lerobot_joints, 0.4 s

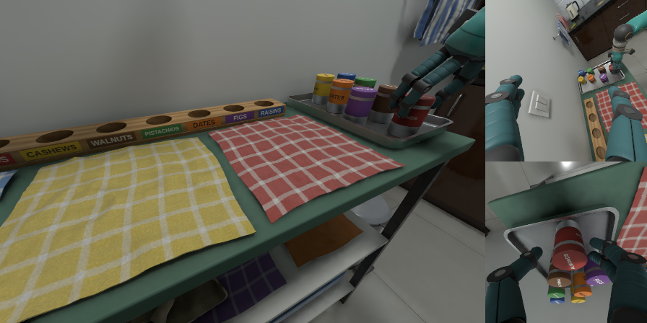R joints -10 68 38 126 -111 87 117, 355 -497 69, 33 -6 -94, 17 99 0, 72, tips 0 -46 146, 12 44 147, -12 44 147. L joints 148 53 -86 94 130 -32 46, 468 -160 499, 25 -87 -43, -78 8 -62, 126, tips 0 75 145, 12 -74 147, -12 -74 147. Torso joints 423. Base. Head -26 34. Camera 181 -39 175, 75 -37 -55, -44 -90 0
{"right_j1.pos": -10.1, "right_j2.pos": 67.6, "right_j3.pos": 38.2, "right_j4.pos": 125.5, "right_j5.pos": -110.9, "right_j6.pos": 87.2, "right_j7.pos": 117.4, "right_grip.pos": 57, "right_thumb_x.pos": 0.0, "right_thumb_y.pos": -45.6, "right_thumb_z.pos": 145.9, "right_index_x.pos": 11.5, "right_index_y.pos": 43.7, "right_index_z.pos": 146.8, "right_middle_x.pos": -11.5, "right_middle_y.pos": 43.7, "right_middle_z.pos": 146.8, "left_j1.pos": 147.9, "left_j2.pos": 53.0, "left_j3.pos": -86.1, "left_j4.pos": 94.2, "left_j5.pos": 129.9, "left_j6.pos": -31.7, "left_j7.pos": 45.8, "left_grip.pos": 100, "left_thumb_x.pos": 0.0, "left_thumb_y.pos": 75.1, "left_thumb_z.pos": 145.5, "left_index_x.pos": 11.5, "left_index_y.pos": -74.1, "left_index_z.pos": 146.5, "left_middle_x.pos": -11.5, "left_middle_y.pos": -74.1, "left_middle_z.pos": 146.5, "t1.pos": 423.1, "forward.pos": 0.0, "left.pos": 0.0, "turn_left.pos": 0.0, "pan.pos": -26.2, "tilt.pos": 33.7}

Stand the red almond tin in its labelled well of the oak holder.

{"right_j1.pos": -10.1, "right_j2.pos": 67.6, "right_j3.pos": 38.2, "right_j4.pos": 125.6, "right_j5.pos": -111.0, "right_j6.pos": 87.1, "right_j7.pos": 117.3, "right_grip.pos": 50, "right_thumb_x.pos": 0.0, "right_thumb_y.pos": -41.6, "right_thumb_z.pos": 145.9, "right_index_x.pos": 11.5, "right_index_y.pos": 38.7, "right_index_z.pos": 146.8, "right_middle_x.pos": -11.5, "right_middle_y.pos": 38.7, "right_middle_z.pos": 146.8, "left_j1.pos": 147.9, "left_j2.pos": 53.0, "left_j3.pos": -86.1, "left_j4.pos": 94.2, "left_j5.pos": 129.9, "left_j6.pos": -31.7, "left_j7.pos": 45.8, "left_grip.pos": 100, "left_thumb_x.pos": 0.0, "left_thumb_y.pos": 75.2, "left_thumb_z.pos": 145.4, "left_index_x.pos": 11.5, "left_index_y.pos": -74.1, "left_index_z.pos": 146.5, "left_middle_x.pos": -11.5, "left_middle_y.pos": -74.1, "left_middle_z.pos": 146.5, "t1.pos": 423.1, "forward.pos": -0.2, "left.pos": 0.1, "turn_left.pos": 0.0, "pan.pos": -26.2, "tilt.pos": 33.7}
